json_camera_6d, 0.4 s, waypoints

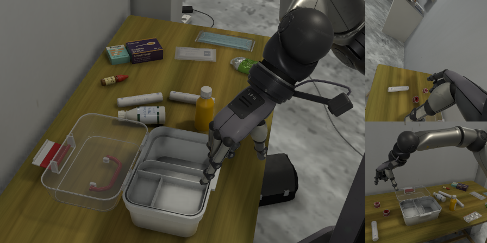R 72 63 671, -4 76 64, -85 31 -42, 61, tips 13 -10 103, 13 89 104, 5 37 66, -9 34 58. Camera 801, 4 -76 -64
{"arm": {"position": [0.072, 0.063, 0.671], "rotation": [0.519, 0.566, -0.640, -0.854, 0.308, -0.420], "gripper": 0.061, "thumb": [0.013, -0.010, 0.103], "index": [0.013, 0.089, 0.104], "middle": [0.005, 0.037, 0.066], "ring": [-0.009, 0.034, 0.058]}}

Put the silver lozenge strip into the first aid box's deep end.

{"arm": {"position": [0.079, 0.054, 0.703], "rotation": [0.385, 0.605, -0.697, -0.922, 0.221, -0.318], "gripper": 0.043, "thumb": [0.013, 0.004, 0.105], "index": [0.013, 0.076, 0.105], "middle": [0.005, 0.036, 0.063], "ring": [-0.009, 0.034, 0.055]}}
